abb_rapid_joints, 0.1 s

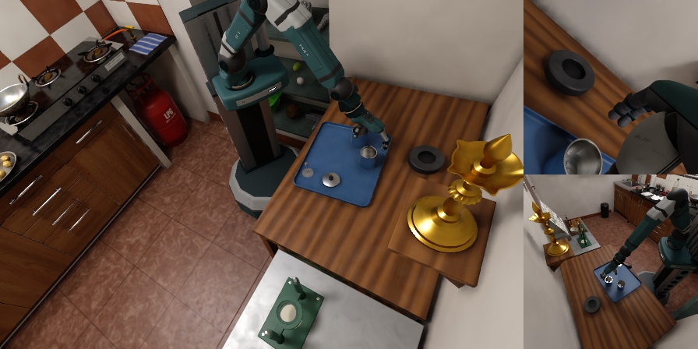R joints -30 35 108 1 0, 558 306 139, 0 0 -100, 87 50 0, 90, tips 15 -6 124, 21 99 126, 4 100 125. Torso joints 623. Base. Camera 1083 -164 963, -58 6 -81, 38 90 -20
MoveAbsJ [-30.1,34.7,107.5,0.8,0.0], vmax, fine, tool0;
g_MoveTo 89.8;
Set_thumb [15.2,-5.6,124.3];
Set_index [21.2,98.7,125.5];
Set_middle [4.1,99.7,125.3];
Set_torso [622.9];
Set_base [0.0,0.0,0.0];

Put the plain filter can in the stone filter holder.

MoveAbsJ [-29.6,37.6,106.5,-1.0,-0.2], vmax, fine, tool0;
g_MoveTo 79.0;
Set_thumb [15.2,0.3,124.3];
Set_index [21.2,93.8,125.5];
Set_middle [4.1,94.8,125.3];
